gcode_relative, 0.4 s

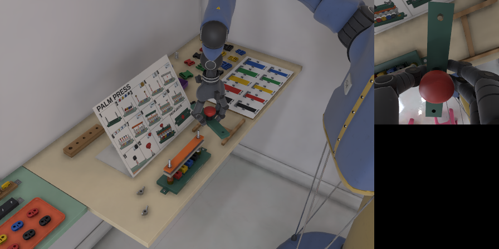R 563 -218 133, -1 0 -100, -84 -55 1, 30, tips 0 -27 176, 15 25 178, -15 25 178. Camera 604 997 1156, 3 -76 -65, -100 -3 0

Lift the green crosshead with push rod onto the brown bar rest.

G91 G1 X-17.9 Y-27.2 Z-37.0 A-0.3 B0.2 C15.9 S15.2
